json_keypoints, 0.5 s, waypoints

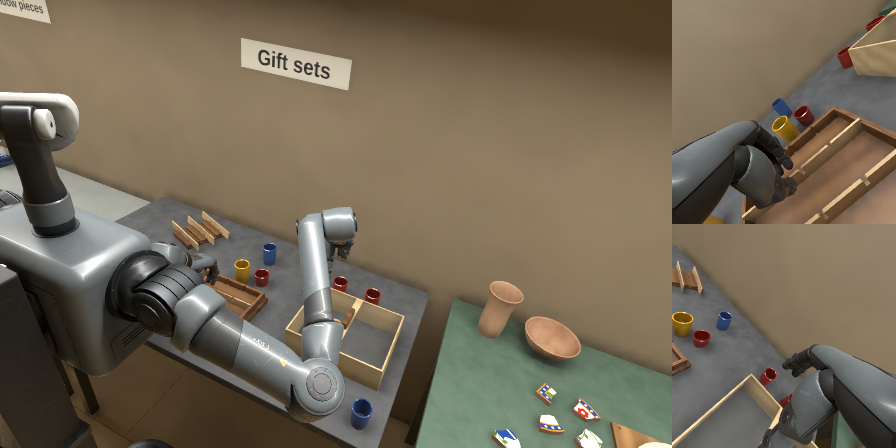R 500 -359 1090, -1 0 -100, 98 20 -1, 96, tips 17 -13 122, 29 106 123, 6 107 125, -13 41 67. L 422 11 907, 13 0 -99, -99 7 -13, 10, tips 17 -33 123, 25 -60 125, 6 -60 124, -13 -41 65. Base. Camera -286 -624 1737, 80 27 -53, 39 -91 12
{"right": {"points": [501.1, -359.6, 1210.1, 443.0, -371.0, 1090.7, 556.6, -347.5, 1089.5], "thumb": [16.9, -13.0, 121.8], "index": [29.1, 106.0, 123.5], "middle": [5.6, 107.0, 124.6], "ring": [-13.1, 40.6, 66.6]}, "left": {"points": [406.5, 10.4, 1025.9, 407.1, 11.9, 905.0, 437.2, 9.8, 908.9], "thumb": [16.9, -33.2, 123.3], "index": [24.7, -60.1, 124.8], "middle": [5.6, -60.1, 124.5], "ring": [-13.2, -40.9, 64.9]}, "base": [0.0, 0.0, 0.000]}

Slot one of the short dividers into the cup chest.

{"right": {"points": [501.5, -359.0, 1210.3, 443.4, -370.6, 1090.9, 557.0, -347.1, 1089.7], "thumb": [16.8, -12.7, 121.9], "index": [29.1, 105.9, 123.5], "ring": [-13.3, 40.5, 67.4]}, "left": {"points": [573.9, 130.1, 1026.5, 574.8, 132.0, 905.6, 604.3, 125.5, 909.5], "thumb": [17.0, -32.9, 123.4], "index": [24.3, -60.3, 124.8], "middle": [5.6, -60.2, 124.4], "ring": [-13.3, -40.2, 66.4]}}
